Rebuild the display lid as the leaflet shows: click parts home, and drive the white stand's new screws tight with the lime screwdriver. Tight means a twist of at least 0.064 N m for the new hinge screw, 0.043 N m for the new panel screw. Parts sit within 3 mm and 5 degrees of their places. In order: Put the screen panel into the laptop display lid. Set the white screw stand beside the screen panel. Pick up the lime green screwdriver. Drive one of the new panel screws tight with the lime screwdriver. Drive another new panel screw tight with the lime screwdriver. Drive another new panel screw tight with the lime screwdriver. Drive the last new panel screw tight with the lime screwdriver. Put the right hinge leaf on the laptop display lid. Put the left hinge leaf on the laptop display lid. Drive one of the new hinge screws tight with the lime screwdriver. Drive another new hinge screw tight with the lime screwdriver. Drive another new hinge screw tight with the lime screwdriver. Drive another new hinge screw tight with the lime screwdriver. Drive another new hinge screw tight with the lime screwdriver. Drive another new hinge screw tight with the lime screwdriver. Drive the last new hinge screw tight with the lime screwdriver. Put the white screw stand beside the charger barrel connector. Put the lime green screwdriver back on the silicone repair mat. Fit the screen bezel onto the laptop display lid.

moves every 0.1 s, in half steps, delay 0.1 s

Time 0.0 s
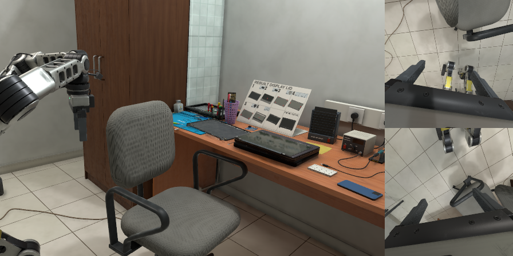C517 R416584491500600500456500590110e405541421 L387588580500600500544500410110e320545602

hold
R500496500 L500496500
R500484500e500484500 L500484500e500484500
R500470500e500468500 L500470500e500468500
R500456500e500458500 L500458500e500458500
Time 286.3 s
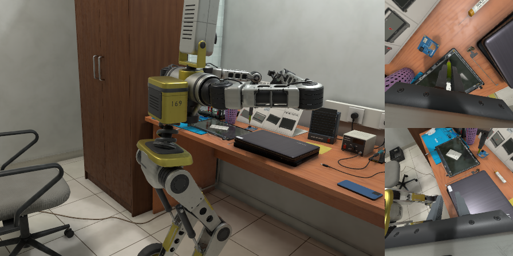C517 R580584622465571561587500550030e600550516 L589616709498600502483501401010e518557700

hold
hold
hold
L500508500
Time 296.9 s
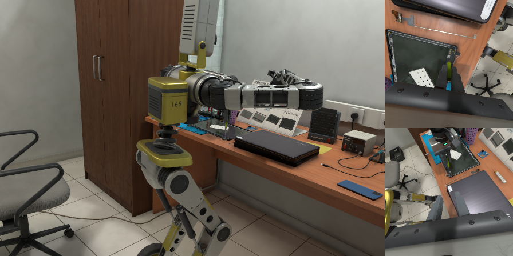C517 R580584622465571561587500550030e600550516 L551619678498600502418500443010e489557712

L498504499497618503500e500498500
L499504497497620503500
L499504497497622501500
Re500502500 L500504500497622501500e500496500
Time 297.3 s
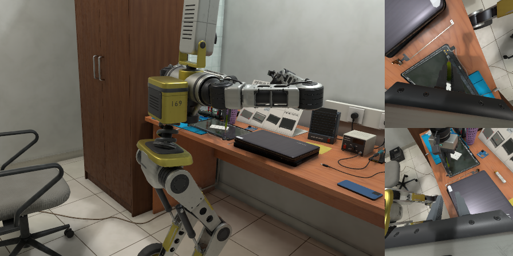C517 R580584622465571561587500550030e600550516 L551619677498600502404498527010e489557712

L500504500497622501500
L500504500497622503500
L497504501497622503500
L497504501497620501500e498496499
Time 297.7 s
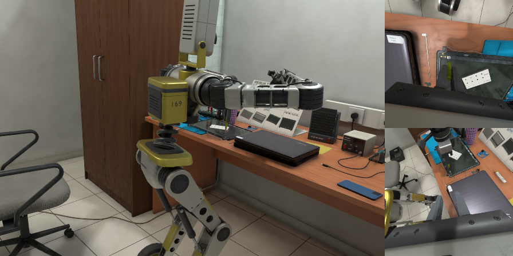C517 R580584622465571561587500550030e600550516 L551619677498600501463498593010e489556712

L497504501497620501500
L499504502499620502500
L499504502499620504500
L499504502499622504500
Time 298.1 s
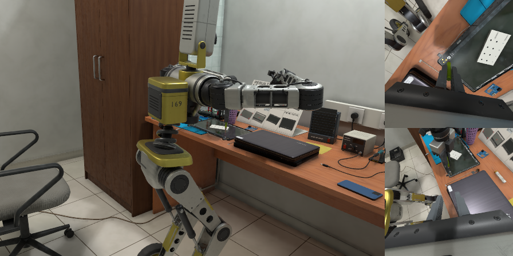C517 R580584622465571561587500550030e600550516 L550619678498600502549499587010e489556712

L500504500497622503500e500494500
L500504500497620503500
L502504501497620501500
L501504503497620501500
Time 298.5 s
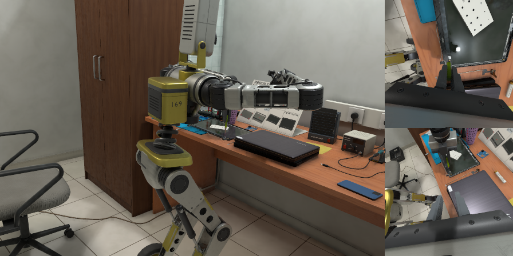C517 R580584622465571561587500550030e600550516 L551619678498600502599501516010e489555712

L499504502497620503500
L500504500499622504500e504498499
L500504500499622502500
L500504500497622501500
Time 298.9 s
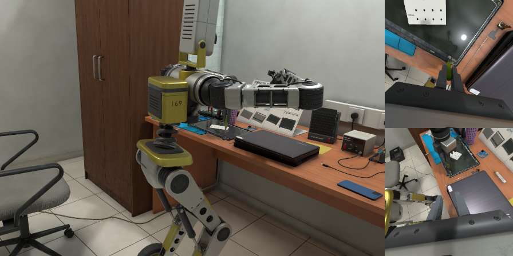C517 R580584622465571561587500550030e600550516 L551619678498600502574503433010e489555712

L502504501497622503500
L502504501497622503500e503496499
L500504500497620503500
L501504498497612501500
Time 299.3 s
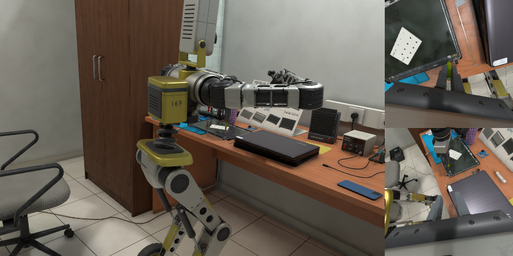C517 R580584622465571561587500550030e600550516 L551619678498600501493501400010e490555712

L501504498500572500500
L500504500500528500500
hold
hold
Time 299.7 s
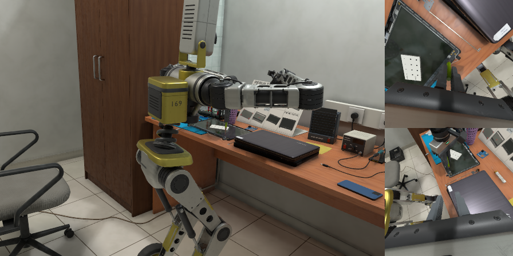C517 R580584622465571561587500550030e600550516 L551619678498600502462501407010e490555712

hold
L500500500500490500500
L500494500500474500500
L500494500501444498500
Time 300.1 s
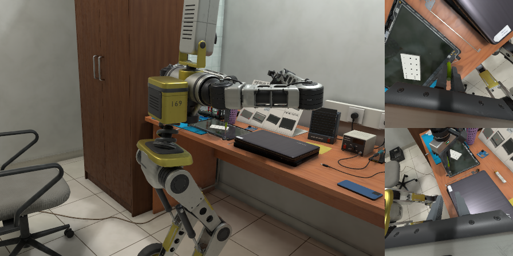C517 R580584622465571561587500550030e600550516 L551619678498600501470501405010e490555712

L502496501503418499500e500492500
L500498500503398499500
L500498500503386497500
L500500500503380497500
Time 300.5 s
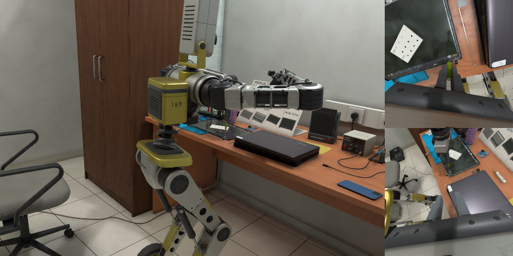C517 R580584622465571561587500550030e600550516 L551618678498600502541503409010e489555712

L499500502501378498500
L500500500501380498500e497498501
L500500500503380499500
L500500500503380497500
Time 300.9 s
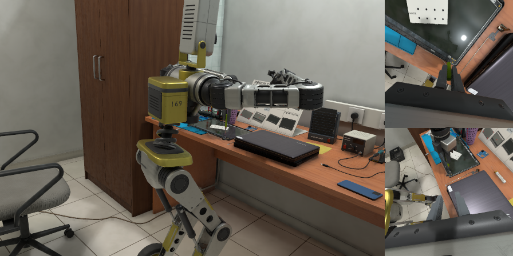C517 R580584622465571561587500550030e600550516 L551618678498600502597502475010e489555712

L498500499503378497500e498496499
L498500499503378499500
L500502500503388499500
L500504500501430498500
